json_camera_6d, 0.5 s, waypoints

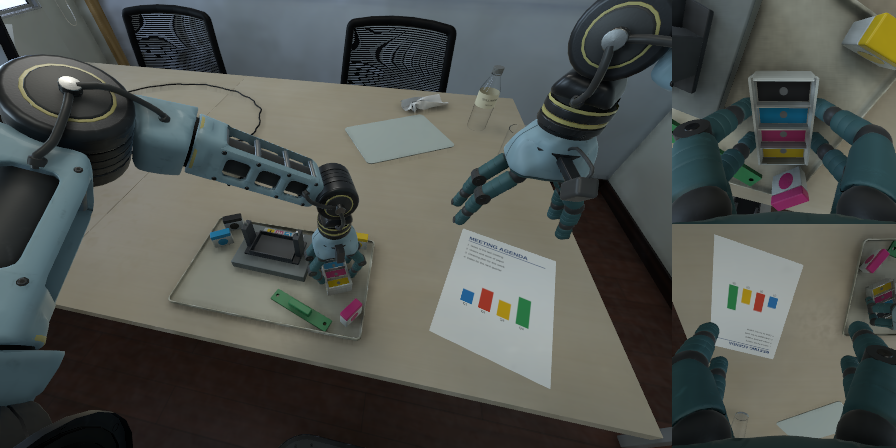R 241 -14 402, 0 67 75, -98 -15 13, 112, tips 19 -66 131, 19 66 131, -19 66 131, -19 -66 131. L -2 95 615, 0 66 75, 97 -18 15, 46, tips 19 30 131, 19 -32 131, -19 -31 131, -19 31 131. Base. Camera 553, 0 -67 -75
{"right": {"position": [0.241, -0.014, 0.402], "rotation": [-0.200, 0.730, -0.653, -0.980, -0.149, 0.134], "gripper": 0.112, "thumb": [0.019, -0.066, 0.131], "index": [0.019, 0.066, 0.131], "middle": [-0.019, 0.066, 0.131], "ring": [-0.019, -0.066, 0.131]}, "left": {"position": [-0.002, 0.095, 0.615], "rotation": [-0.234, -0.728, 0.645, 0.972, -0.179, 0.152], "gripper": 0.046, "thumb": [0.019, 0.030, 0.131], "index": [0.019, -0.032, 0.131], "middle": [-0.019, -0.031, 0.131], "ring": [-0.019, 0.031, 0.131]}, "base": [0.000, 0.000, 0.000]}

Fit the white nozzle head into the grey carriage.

{"right": {"position": [0.242, -0.013, 0.401], "rotation": [-0.200, 0.733, -0.650, -0.980, -0.147, 0.135], "gripper": 0.112, "thumb": [0.019, -0.066, 0.131], "index": [0.019, 0.066, 0.131], "middle": [-0.019, 0.066, 0.131], "ring": [-0.019, -0.066, 0.131]}, "left": {"position": [-0.032, 0.034, 0.566], "rotation": [0.282, -0.718, 0.636, 0.959, 0.207, -0.192], "gripper": 0.031, "thumb": [0.019, 0.013, 0.126], "index": [0.019, -0.005, 0.123], "middle": [-0.019, -0.006, 0.123], "ring": [-0.019, 0.006, 0.123]}, "base": [0.000, 0.000, 0.000]}
